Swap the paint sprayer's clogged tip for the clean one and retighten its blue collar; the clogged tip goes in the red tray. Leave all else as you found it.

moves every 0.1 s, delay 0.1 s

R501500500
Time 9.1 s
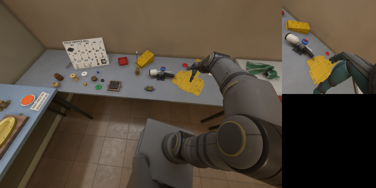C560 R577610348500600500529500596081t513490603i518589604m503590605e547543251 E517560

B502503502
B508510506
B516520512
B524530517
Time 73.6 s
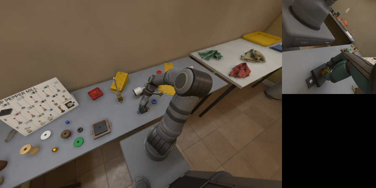C552 R506648336498600496434496425007t513529604i520548606m505549605e543552303 E474552

R500483501500504501500i499494498m500497499
R500480502500510500500
R500476503500515500500
R501472506500520500500t501508498
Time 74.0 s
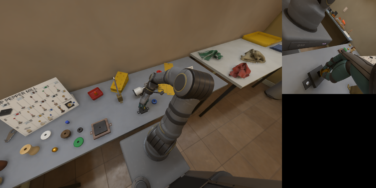C552 R506642336497600497428496431007t512529604i520547606m505549605e540549298 E474552

R501470509500523500500m500496498
R502470513500524500500
R502471515500525500500t502509497
R503472518500525500500t502511497i498494498
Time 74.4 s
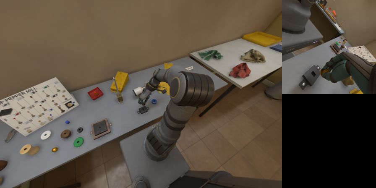C552 R507633340496600498413496451006t512529604i520547606m505549605e533546290 E474552

R503474520500525500500
R504475523500525501500m500496498
R504477525500525501500t502510497
R505479526500525500500
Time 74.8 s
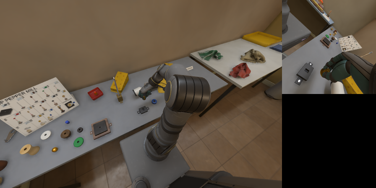C552 R508625346496600499403495477006t512530604i520547606m505549605e529544286 E474552

R505481527500525500500
R504482528500525500500
R504483529500526500500
R505485530500526500500
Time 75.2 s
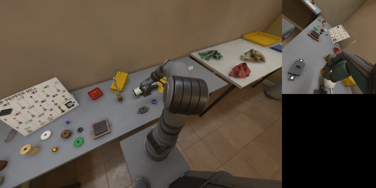C552 R509619355496600500400496504006t512530604i520547606m505549605e528544285 E474552

R505486531500526500500
R505488532501525500500
R505489532501525500500
R505491532501525500500
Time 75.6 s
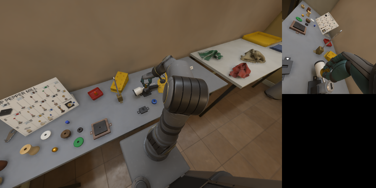C552 R511615365496600501405496532006t512530604i520547606m505549605e528544286 E474552

R505493532500525500500
R505496532500525500500
R504500531500524500500
R503505524501520500500
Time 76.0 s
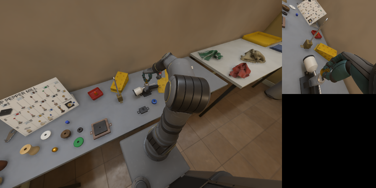C552 R512614374497600502417496556006t512530604i520547606m505549605e530545287 E474552

R502509516501514500500
R501508508501508500500
hold
R500502502
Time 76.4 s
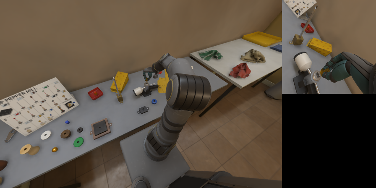C552 R513616378497600503425496566006t512530604i520547606m505549605e531545288 E474552

hold
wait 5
R499500500
hold
hold
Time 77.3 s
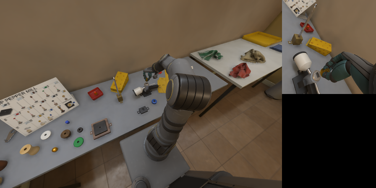C552 R513616378497600503425495566006t512530604i520547606m505549605e531545288 E474552

R499504500500508502500
R499508499500514503500
R500512498500515503500
R500513499500512502500t503510497
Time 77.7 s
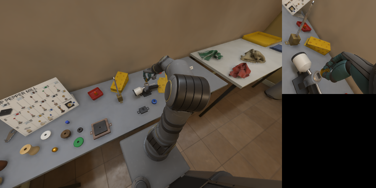C552 R512618378495600504432494573006t512530604i520547606m505549605e529545287 E474552

R501511500
R500508500
R500506500
R500506500
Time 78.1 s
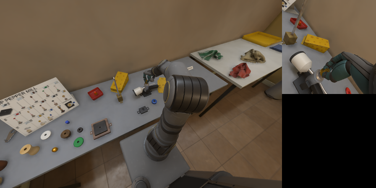C552 R512621378494600504437493577006t513529604i520547606m505549605e529544287 E474552

R500506501
R500506501
R500506500
R500506500
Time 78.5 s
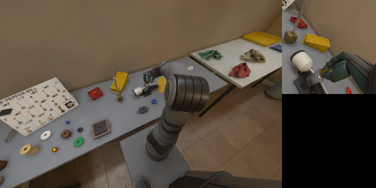C552 R512623378494600504437493577006t513529604i520547606m505549605e530545288 E474552

hold
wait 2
Rt502508498i499495498m499497499
R499502500500499500500t501503499i500498499m500499499
R499501500t500499500i500501500m500501500
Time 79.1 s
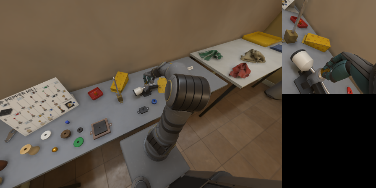C552 R512624378494600504437493577007t512529604i520547606m505550605e530545288 E474552

R499499500t500499500i500502500m501501500
R499491500500500500500t500498500i499502500m500502500
R500481500t500498500i500503500m500503500
R503472497500496500500t501494500i500507500m500506500
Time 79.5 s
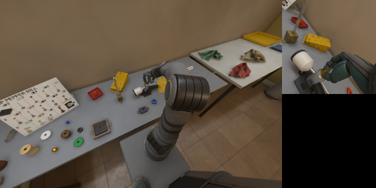C552 R512622378494600504436493577012t512527604i520550606m505552605e529545287 E474552

R506471492500490499500t501489500i500513500m500511501
R512478483499483499500t500485500i500516500m500515501
R518489475499478499500t500483500i500517499m500517500
R521502469499475499500t500485500i500515500m500515500
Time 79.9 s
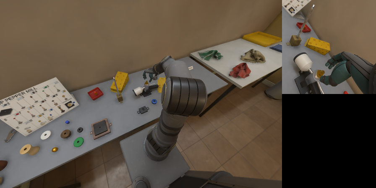C552 R515615374495600503426494567042t512512605i520566606m505568606e527544284 E474552

R523512468499474499500i500510500m500509500
R521521469499474498500i500505500
R520527471499474498500
R517532474499474498500e524504511
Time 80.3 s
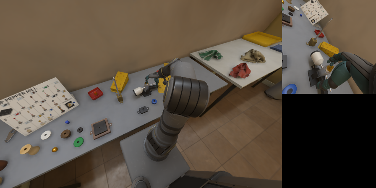C552 R522620364496600501410496544061t513503605i520576606m506576606e529544285 E474552

R515535477499474498500
R513538481500474498500
R510540485500474498500
R508541488500474498500
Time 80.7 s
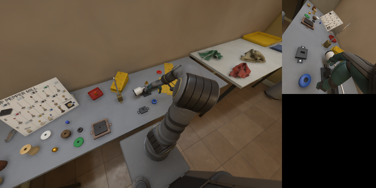C552 R527632357498600500401498517061t513502605i520576606m506576606e538546290 E474552

R505541492500475498500
R503536495500478498500
R502529498500483499500
R501518499500489499500
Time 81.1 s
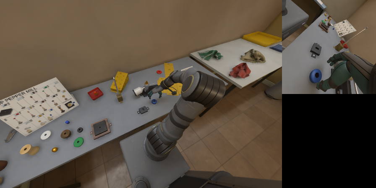C552 R528643355499600500400499492061t513502605i520576606m506576606e547551297 E474552

hold
hold
hold
hold
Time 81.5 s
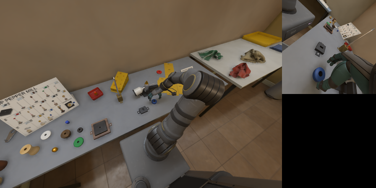C552 R528646355500600500401500487061t513502605i520576606m506576606e549553299 E474552

R500509500t500503500i500498500m500497500
R500518500t500505500i500496500m500495500
R500523501i500496500
R500522501t500505500i500496500m500495500
R500516501t500501500i500501500m500499500
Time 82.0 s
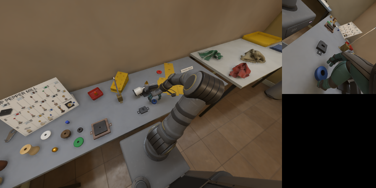C552 R528651355500600500401500487053t513507605i520573606m505572606e551555301 E474552

R499509500t500505500i500498500m500497499
Rt500501500m500499500
Rt500502500i500499500m500498500
Rt500499500i500498500m500500501
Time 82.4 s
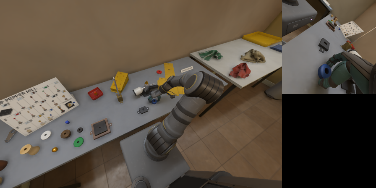C552 R528654355500600500401500487048t513510605i520571606m505569605e552556302 E474552

Rm500501500
Rt500502500i500498500m500497500
Rt500505500i500495500m500494500
R500500500
Rt500504500i500495500m500494500
R500501500t500504500i500495500m500494500
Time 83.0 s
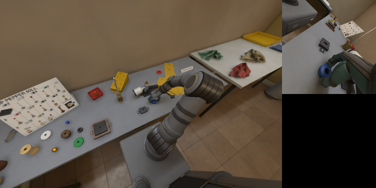C552 R528654355500600500401500487039t513513605i520565606m505564606e552556302 E474552

Rt500499500i500494500m500499500
Ri500497500m500500499
R500500501t500508499i500497499m500495498
R500498501t501517497i499495498m500492497
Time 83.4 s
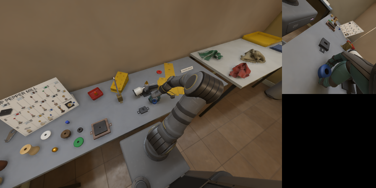C552 R528654355500600500401500487038t513511605i520562606m505562605e552556302 E474552

R500492501500498500500t502522495i499492498m500490497
R500484501500495500500
R499474502500489500500i499491499m499489498
R498466503500483500500t501519496m499489497
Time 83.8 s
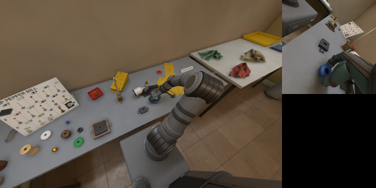C552 R528651355500600500401500484035t513515604i520562605m506562605e551555301 E474552

R496460506500478500500i499490498
R494457508500476500500
R492457512500475500500
R490458515500475500500
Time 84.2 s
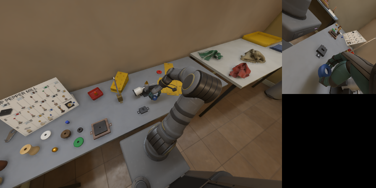C552 R527639357500600500407500462034t513515604i520562605m505561605e548554302 E474552

R489460518500475500500
R487461520500475500500
R485464523499476500500
R483467526499476500500
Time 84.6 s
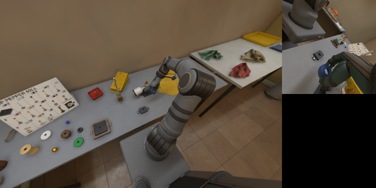C552 R524626362500600500421500438034t513514604i520562605m505561605e547556307 E474552

R481470529500475500500
R480474531500475500500
R479480532500476500500
R479488531500478500500
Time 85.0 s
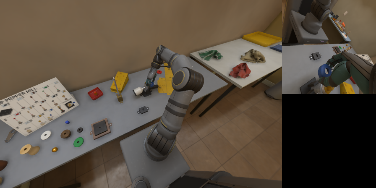C552 R518617371500600500441500419034t513514604i520562605m505561605e543564319 E474552

R484499524500483500500
R489508516500488500500
R495509508
hold
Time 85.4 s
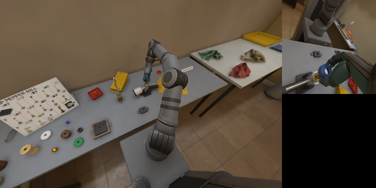C552 R508616378500600500455499411034t513514604i520562605m505561605e532571327 E474552

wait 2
R500500500
hold
R500500500501499500500
R499501500500496500500
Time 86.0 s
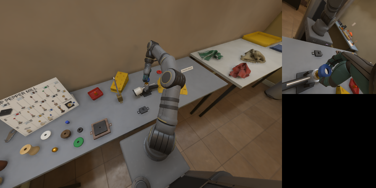C552 R507617378500600500457500410034t513514604i520562605m505561605e532571327 E474552

R499503499500493500500
R499506499500492500500t500519496
R499507499500491500500
R500510500500488499500
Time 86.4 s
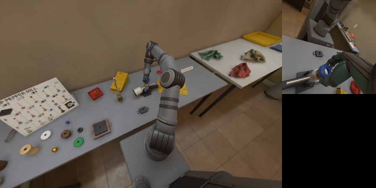C552 R507618378500600500463500407034t513514604i520562605m505561605e531572328 E474552

R500513500500484499500
R500514500500483500500
R500513500500484500500
R500510500500487500500
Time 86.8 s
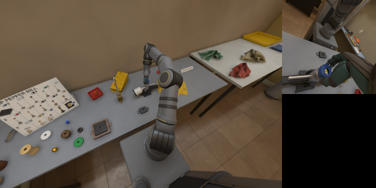C552 R507622378500600500478500402034t513514604i520561605m505561605e529574329 E474552

R500509500500489500500
R500508500500491500500
R500507500500492500500
hold
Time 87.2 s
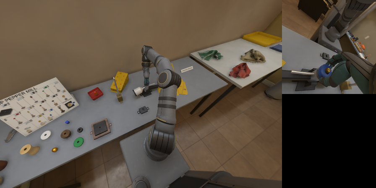C552 R507625378500600500490500400034t512515604i520562605m505561605e529575330 E474552

hold
hold
hold
R500501501500511500500
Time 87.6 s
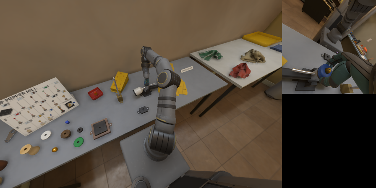C552 R512626378500600500495500400034t513514604i520562605m505561605e534575331 E474552

R500501501500524500500
R500501501501542500500
R500501501501557500500
R500501501500567500500e525473472
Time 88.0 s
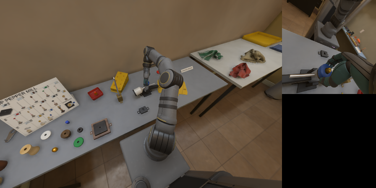C552 R512626378500600501461501408034t512514604i520561605m505561605e538573328 E474552

R501501501500572501500
R501501501499574501500
R501501501500575501500
R501501501499575501500
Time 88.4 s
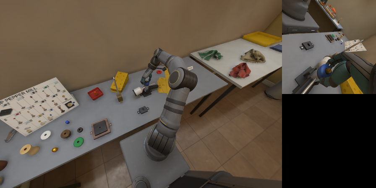C552 R512626378500600501408501461034t512514604i520561605m505561605e544561316 E474552

R501501501500575500500
R501501501500574500500
R501501500500574500500
R501501500500574500500t503520496i499492499m500491497
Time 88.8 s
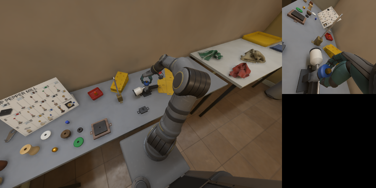C552 R512626379501600500408501539034t511514604i520560605m505560605e538549299 E474552

R502501500500572501500
R502501500500564501500
R501502499501554500500t505521496m500490497
R500502499501546500500
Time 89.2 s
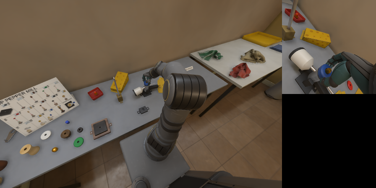C552 R513626379500600499456501590034t512515604i520562606m505561605e527544287 E474552

R500501499501542500500
R499501499500540500500t503519496i498490498m500489497
R498502500500539500500
R498502500500538500500
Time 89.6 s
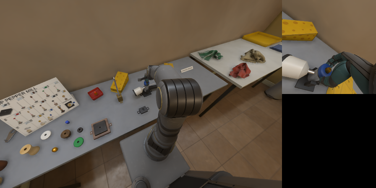C552 R513626379500600499500501600034t513516604i520563606m506562605e523544283 E474552

R498502500500544500500
R499501500500552499500
R499501501501561499500
R499501501501567498500
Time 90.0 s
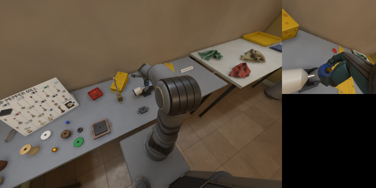C552 R512626378499600498549502587034t512516604i519563606m506563605e524545288 E474552

R499501502501571498500e509519559
R499501502501573498500
R499501501500574498500
R499501501500574499500
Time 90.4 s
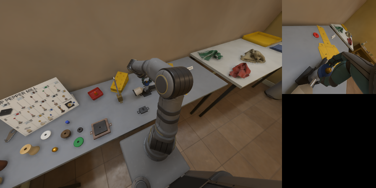C552 R513626379499600500596501528034t512515605i519562605m506562605e526551306 E474552

R499502501499574499500e493537555
R499502501499573499500
R500502501499573499500e486536540
R500502501498573499500e480533531
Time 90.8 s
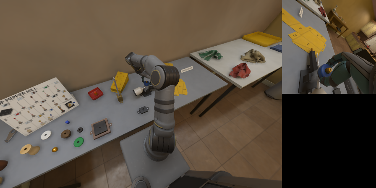C552 R513626379499600501587501451034t512515605i519562605m506562605e523562321 E474552

R500502501499568499500e479527523
R499501501499558499500e480521516
R499501502500544499500e479515509
R500501502500528500500
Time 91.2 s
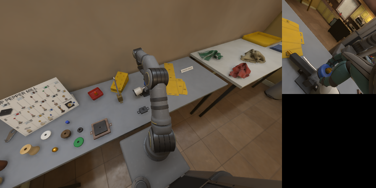C552 R513626378500600500538500408034t512515605i519562605m506561605e517568326 E474552

R500501502
hold
hold
hold
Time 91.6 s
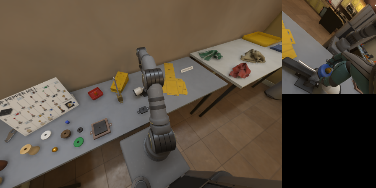C552 R513626378500600500526500403034t512515605i519562605m506561605e515569327 E474552

hold
R500501502500499500500t503513498i500493499m500493498
R500500502500498500500t501503500i500498500m500498500
R500500502500496500500t500499500i500501500m500501500
R500500501500492500500t500498500i499501500m500501500
R500500501500481500500t500498500i499501500m500501500
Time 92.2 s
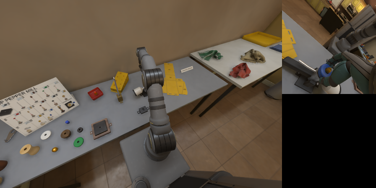C552 R512626379500600500529500404038t513513605i519564606m505564605e515569327 E474552

R500500501500468500500t500497500i500502500m500502500
R501500501500453499500t500496500i500505500m500506500
R501500500500441499500t500497500i501505500
R500499500500433499500i501503500
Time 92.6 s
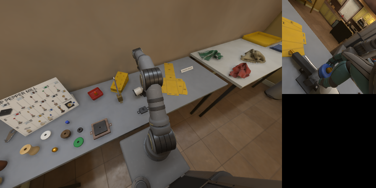C552 R508626379500600501565501424046t512510605i519569606m505569605e506564322 E474552

R500499500499430499500i501500500m500501500
R500499500499429499500
R499499500499428499500m500499500
R499499500500428500500
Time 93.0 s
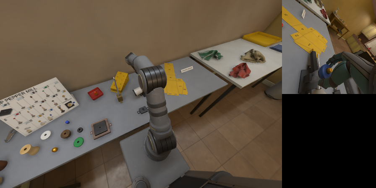C552 R508626379500600500600500490047t512509605i520569606m505569605e507553309 E474552

R499499499500428500500t500501500
R500500499500428500500
R500500499500429500500
R499500499500430500500
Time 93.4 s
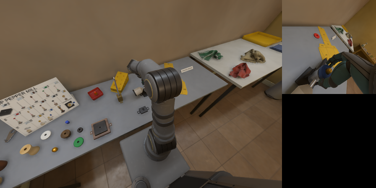C552 R513626379500600500576501564047t512510605i520569606m505569605e519546293 E474552

R499500499500433500500
R500500500501440500500
R501499501501449500500
R501498502502457500500
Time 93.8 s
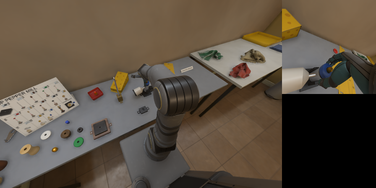C552 R512627378499600498519502598046t512510605i520569606m505569605e523544284 E474552

R502498502502461500500
R501498502502461500500
R501499502501461500500
R500499502501460500500
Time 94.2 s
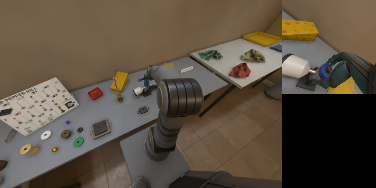C552 R513627378500600499478501597046t512510605i520569606m505569605e524544284 E474552

R499499502501455500500
R499499502501446501500
R499499502501437501500
R499499502501431502500
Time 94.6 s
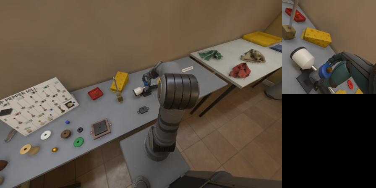C552 R513627378501600498431502572046t512510605i520569606m505569605e525546292 E474552

R500499502501428502500
R500499501501428501500
R500500500500428501500
R500500499500428501500
